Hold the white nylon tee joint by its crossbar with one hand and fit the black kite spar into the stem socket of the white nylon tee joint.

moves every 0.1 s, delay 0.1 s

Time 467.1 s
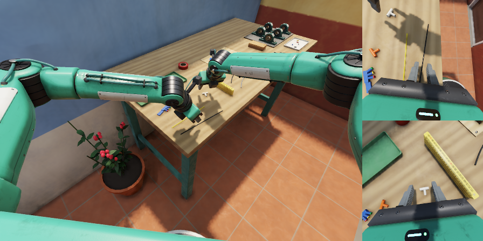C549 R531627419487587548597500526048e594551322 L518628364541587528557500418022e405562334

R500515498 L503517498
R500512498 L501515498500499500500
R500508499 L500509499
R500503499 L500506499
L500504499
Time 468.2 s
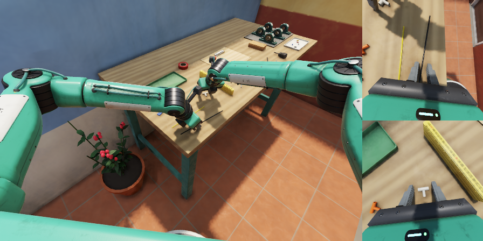C549 R531635418487587548596500526048e593555323 L519637364541587529558500418022e407568334

hold
hold
R501500499500499500489 L500500499500500500491
R500500499500499500460 L500499499500500500478
R500499499500500500460
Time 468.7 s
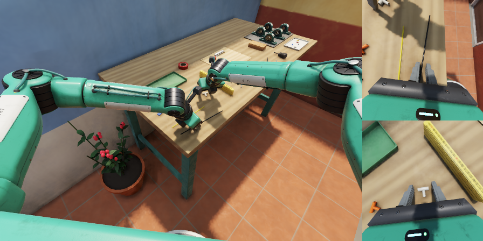C549 R531635419487587548596500527048e593556323 L519637363541587529558500418005e407568334

R500498498500500500460
hold
hold
R500499499500500500460
R500499499500500500490
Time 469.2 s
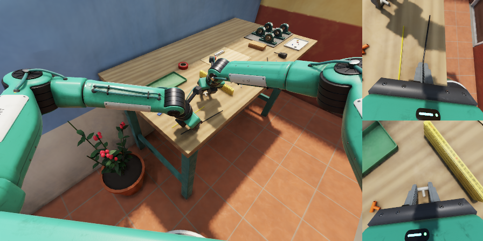C549 R531635418487587548596500527030e594555323 L519637364541587529558500418003e407568334

R500499499500500500490
R500498499500500500490 L500498499
R500492499 L500492499
R500485499500501500500 L500484499e500489501
R501484499500507500500 L495474503e496482500
R501488500500513500500e488490503 L488470509
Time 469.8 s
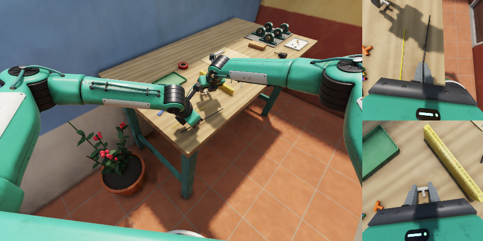C549 R531630419488587548597500523030e593552323 L518631364541587529558500418003e405563334

R500493500500516500500 L477477520
R500493500500517500500 L467488529501501499500
R502497499500518499500 L463497532
R502495499500518499500 L462498533
R502494499500518500500 L466499530
